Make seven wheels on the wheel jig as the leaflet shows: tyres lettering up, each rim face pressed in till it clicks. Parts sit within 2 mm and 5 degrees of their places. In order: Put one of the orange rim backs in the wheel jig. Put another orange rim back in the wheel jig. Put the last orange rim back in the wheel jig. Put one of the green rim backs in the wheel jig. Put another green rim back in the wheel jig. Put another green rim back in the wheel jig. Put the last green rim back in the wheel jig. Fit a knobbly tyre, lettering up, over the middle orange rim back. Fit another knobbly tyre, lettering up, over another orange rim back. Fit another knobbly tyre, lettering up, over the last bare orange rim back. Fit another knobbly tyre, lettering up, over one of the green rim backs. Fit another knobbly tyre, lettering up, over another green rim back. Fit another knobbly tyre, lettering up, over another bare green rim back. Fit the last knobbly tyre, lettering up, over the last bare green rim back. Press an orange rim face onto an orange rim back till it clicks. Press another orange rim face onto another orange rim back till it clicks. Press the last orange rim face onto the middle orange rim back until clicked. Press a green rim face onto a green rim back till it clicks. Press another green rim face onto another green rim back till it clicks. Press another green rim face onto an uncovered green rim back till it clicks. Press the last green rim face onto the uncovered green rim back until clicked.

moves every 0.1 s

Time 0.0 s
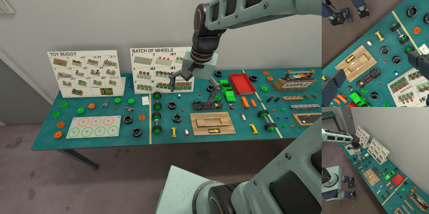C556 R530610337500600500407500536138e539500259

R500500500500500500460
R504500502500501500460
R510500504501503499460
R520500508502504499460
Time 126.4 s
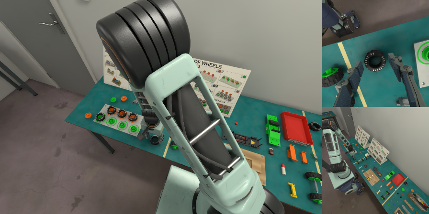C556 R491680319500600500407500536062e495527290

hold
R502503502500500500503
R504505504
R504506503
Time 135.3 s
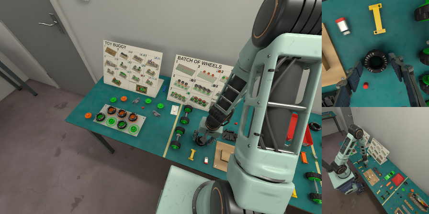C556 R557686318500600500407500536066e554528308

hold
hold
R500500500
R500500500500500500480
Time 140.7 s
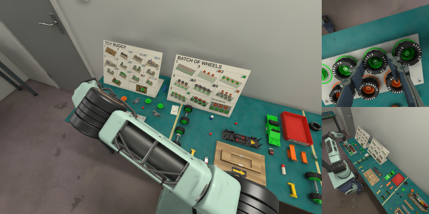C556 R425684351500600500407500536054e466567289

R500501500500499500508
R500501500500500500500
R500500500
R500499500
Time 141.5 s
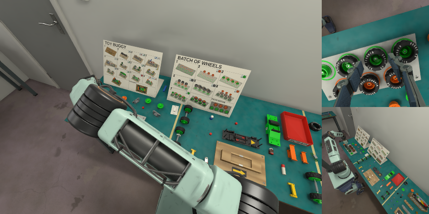C556 R425678351500600500407500537063e467563288

R521464499501506499500
R535467499501507498500e509464487
R546477499500508498500e512466489
R552488499500508498500e514470494
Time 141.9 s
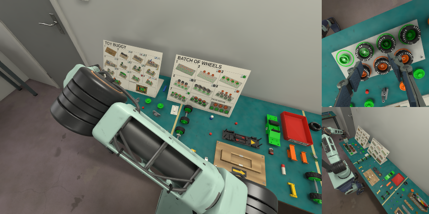C556 R439664350502600501412501547063e471548283

R556496499500507498500e515475497
R556499498500507498500e515479499
R554500498500507498500e514482501
R555500499501507498500e514484502
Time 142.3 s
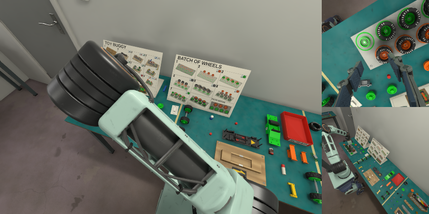C556 R463663349504600502417502556063e478537283

R555501499501508498500
R555500499500508498500
R554500499500507498500
R555500499500507498500
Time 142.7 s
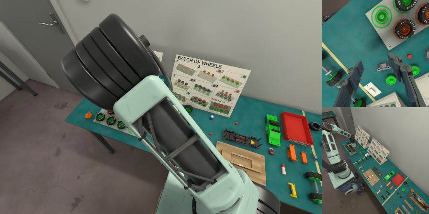C556 R487663349506600502424503565063e486531285

R555500499501507498500
R555500499501507498500
R555501498500508498500e516494510
R554500499500508498500e517496511
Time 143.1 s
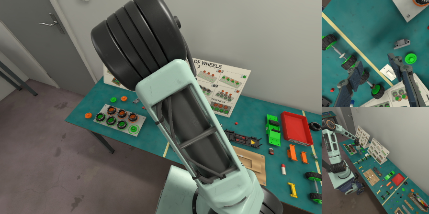C556 R511663348508600503432504573063e495527290

R554500499501507498500e519496512
R556500498501507498500e521496513
R555500498501507499500e522497514
R555500499501507499500e524499515
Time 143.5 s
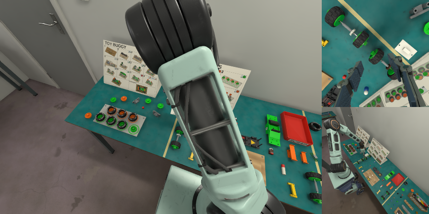C556 R535663347510599503440504580063e505525295

R555500499501507498500e525500515
R556500499500508498500
R555500498500508498500
R556500498501507498500
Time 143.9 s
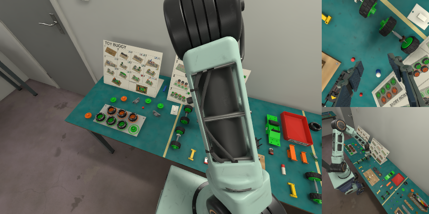C556 R559663346512599502450504586063e516525302

R556500499501507498500
R555500499501507498500
R554500499501507498500
R556500498501508498500
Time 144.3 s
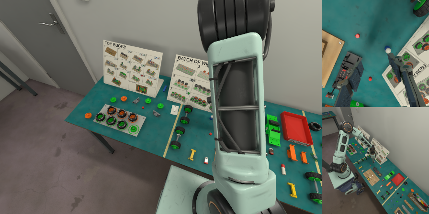C556 R583663346515599502459504591063e530527308

R556500498501508498500e527510513
R555499499501507498500e527511511
R555499499501507498500e529512510
R556500498501507499500e531513510
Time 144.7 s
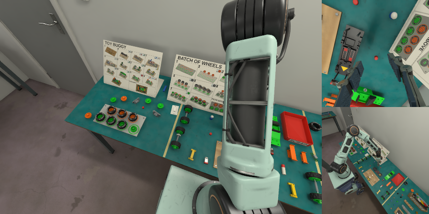C556 R608663345517599501470504595063e543532313

R555500498501507498500
R555500499501507498500
R555499499502507498500
R555499498502507498500
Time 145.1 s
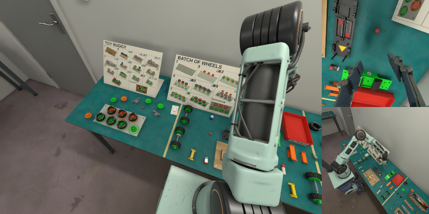C556 R632663344519598500481503598063e557539316

R555499498501507498500
R556500498501507498500
R555500500501507498500
R554500502501507498500e532529502
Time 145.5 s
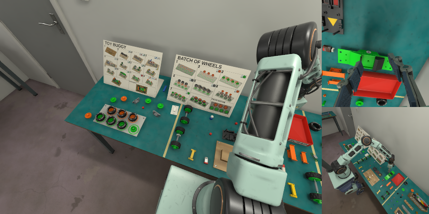C556 R656663344520598499492503600063e572548318

R554500508501507498500
R550500515502508498500
R537500523502508498500
R522501528501507498500
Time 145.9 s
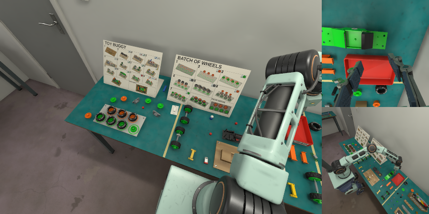C556 R677663350522598498504502600063e586564317

R510504523501505498500
R505506514501504498500
R503504506
R501501503
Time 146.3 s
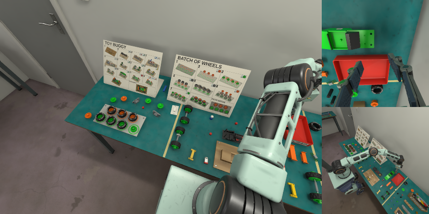C556 R680665356523597496510501599063e590572317

hold
R500500501501500500500
R500500500
B500498500
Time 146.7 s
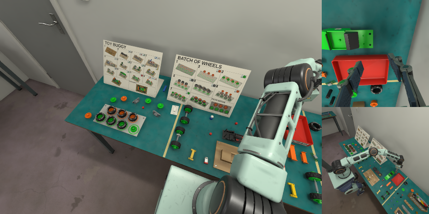C556 R680665357523597497510500599063e590572317

B500493500
B500487500
B500482500
B500478500
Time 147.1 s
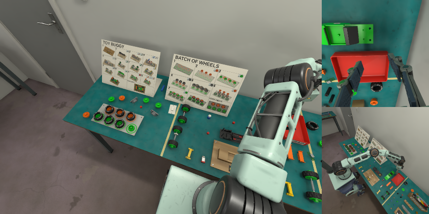C556 R680665357524597497510500599063e590572317

B500474500
B500471500
B500468500
B500466500
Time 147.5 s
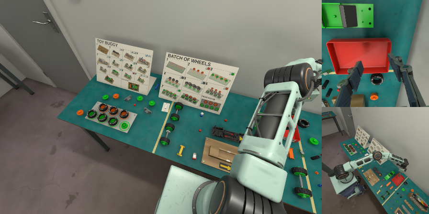C556 R680665357524597497510500599063e590572317

B500465500
B500464500
B500463500
B500464500
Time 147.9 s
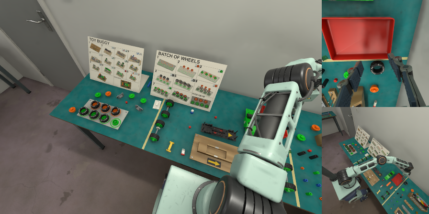C556 R680665357523597497510500599063e590572317

B500466500
B500468500
B500471500
B501474500
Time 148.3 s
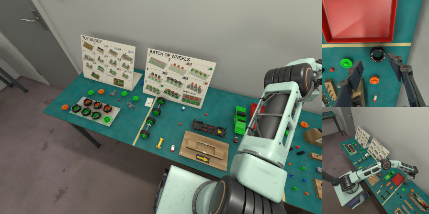C556 R680665357523597498510500600063e590572317

B501478500
B500482500
B499487500
B500492500
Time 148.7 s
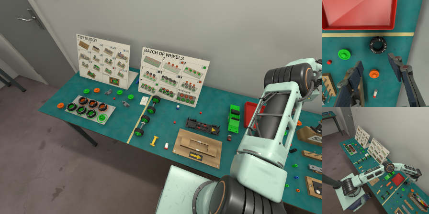C556 R680665357523597498510500600063e590572317

hold
hold
hold
hold
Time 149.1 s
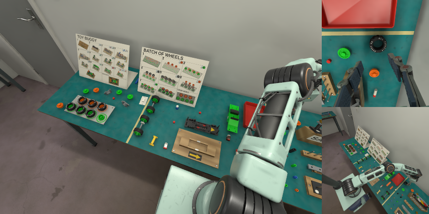C556 R680665357523597497510500599063e590572317

hold
R500504500
R499510500
R499518501
R500523501
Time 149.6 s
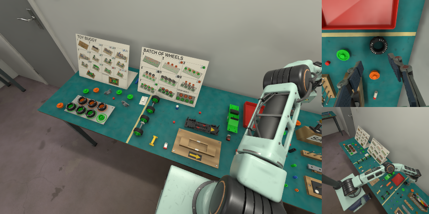C556 R680669357523597497510500600063e591574317

R500525500
R500523501
R500517501
R500511500500501499500
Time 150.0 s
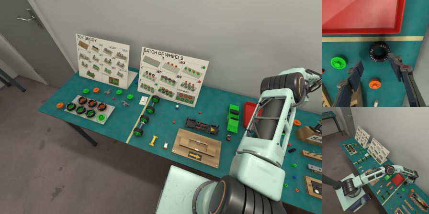C556 R680679357523597497510500599063e592580317

hold
R500501500
hold
hold
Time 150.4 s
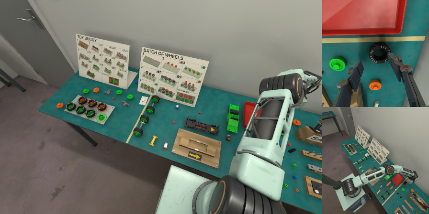C556 R680680357524597497511500599063e592581317

R500502505500499500503
R499504510
R499506509
R500507506
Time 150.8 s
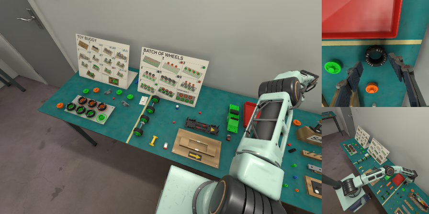C556 R679682360524597497510500599066e593584317

R501512502
R500515500
R500511500
hold
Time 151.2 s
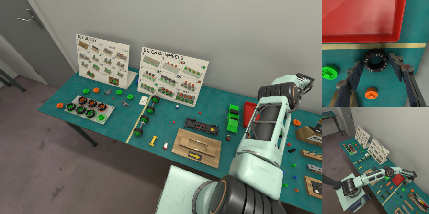C556 R679687360524597497510500599066e594589316

hold
hold
R500499501500500500480
hold
hold
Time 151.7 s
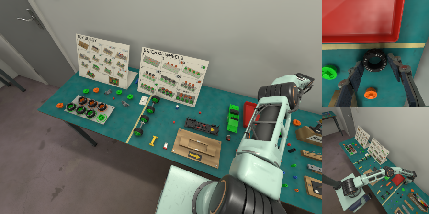C556 R679686361524597497510500599055e594589316

hold
hold
hold
R500497500
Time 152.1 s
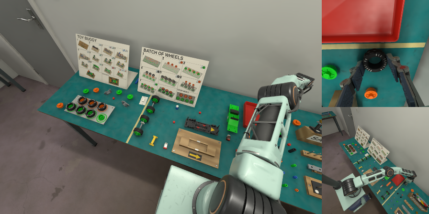C556 R679686361524597497510500599054e594589316

R500491500
R500480500501497500500
R499469500500494500500
R493461500500493500500
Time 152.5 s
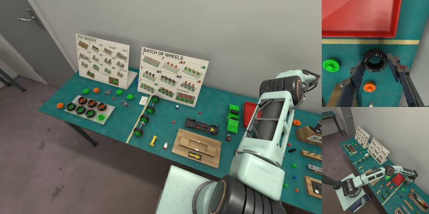C556 R679678361524597499506499600054e592581317

R481460499500492501500e476458508
R467469500499492501500e466457509
R454484500499492500500e460460510
R446496499499492500500e456465509
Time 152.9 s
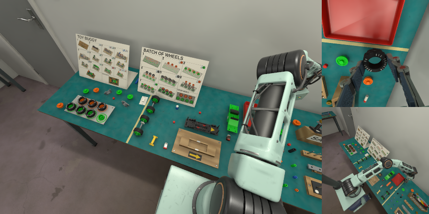C556 R666665360524597502493499600054e579562321

R444500499499493500500
R445500499499493501500
R445501500499492501500
R445501500499492501500
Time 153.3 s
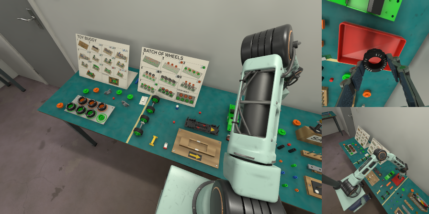C556 R642665360524597505481499598054e561549321

R445500499499492500500
R446500499500492500500
R445500499500492501500
R446500499499493501500
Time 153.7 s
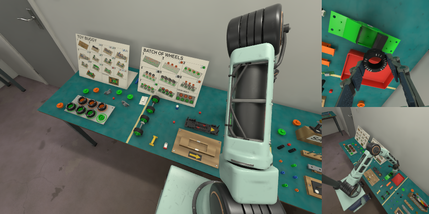C556 R618665360523597508469499595054e547539318

R446501500499493501500e467488492
R445501500499492501500
R445500499500492500500
R445500499500492500500
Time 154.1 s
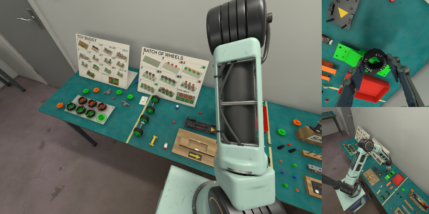C556 R594665359522597510458500591054e533533313

R445500499499492501500
R445500499499492501500
R445501499500492500500
R445500499500492500500
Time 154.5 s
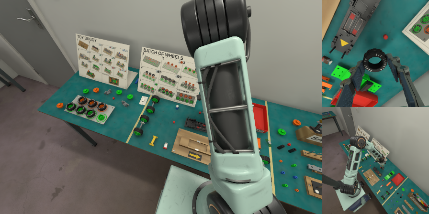C556 R570665359521597513448500585054e520529307

R445500499499492501500
R446500499499492501500e468500485
R445501499500492500500
R445500499500492500500
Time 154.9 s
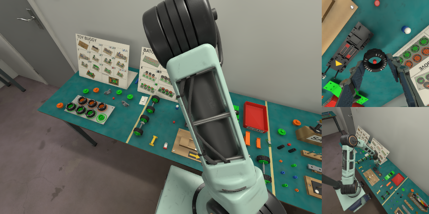C556 R546665359519597515437500578054e506529300

R446500499500492500500
R446500499500492501500
R446500498500492501500
R446500499500492500500
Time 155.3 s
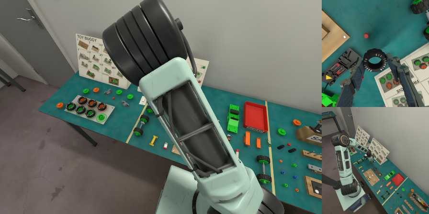C556 R522665358517597517428500570054e494530292

R445500499500492500500
R445500499499492500500
R446500499500492501500e476510483
R445500499500492501500e478510483
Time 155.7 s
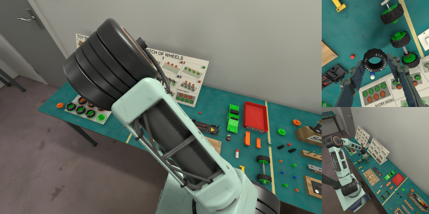C556 R499665358515597519421500561054e483534284

R444500499500492500500
R446500499500492500500
R446500499500492501500
R446500499500491501500
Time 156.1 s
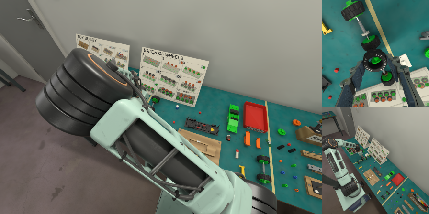C556 R475665358513597520414501551054e474539278

R445499499500491501500
R445500499500492500500
R446500499501492500500e484520491
R445500499501492501500e485521493
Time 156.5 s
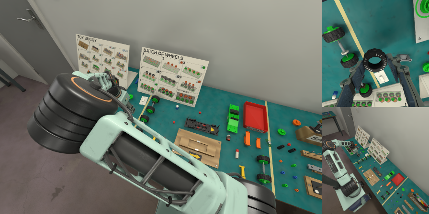C556 R450665357510597522408501540054e468547275

R446499499500492501500
R445499499500492501500
R446500499500492501500
R447503499500492501500
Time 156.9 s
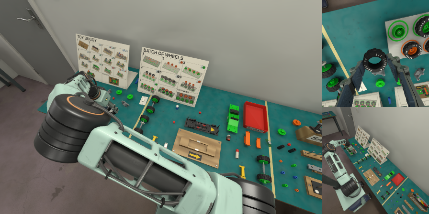C556 R426665357507597522404501528054e463557275

R448508500500492501500
R458517500501491501500
R475527500501491501500
R488528501500492501500
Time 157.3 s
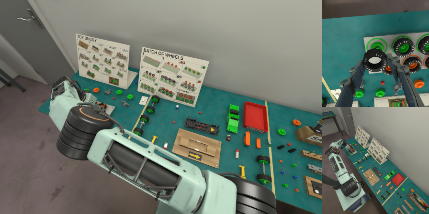C556 R409673357505597523401501516054e460572280

R496520501500494501500
R499511500500496501500
R501505500
hold
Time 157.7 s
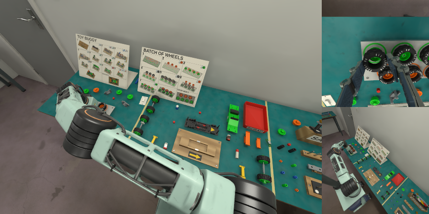C556 R408679357502597524400500510054e460575281

hold
hold
R499501500
R498504500
R499507500
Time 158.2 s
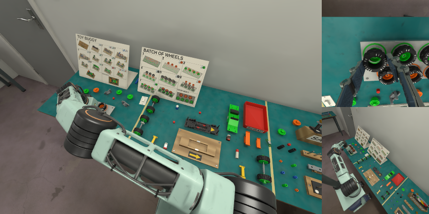C556 R407679357503597523400500510054e460576281

R500508500
R500508500
R500508500
R500505500
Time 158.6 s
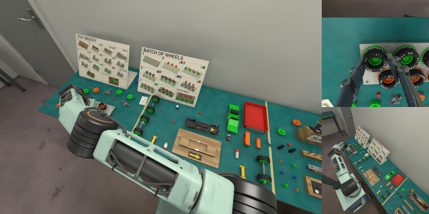C556 R407683357503597523401500510054e460579282

hold
hold
hold
R499501500500500500510
R499501500500500500508
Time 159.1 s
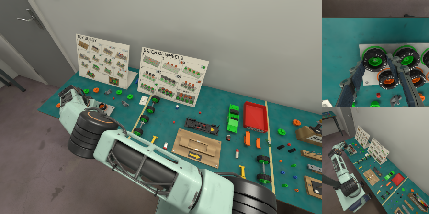C556 R407683357503597524401500510054e460579282

hold
hold
hold
hold
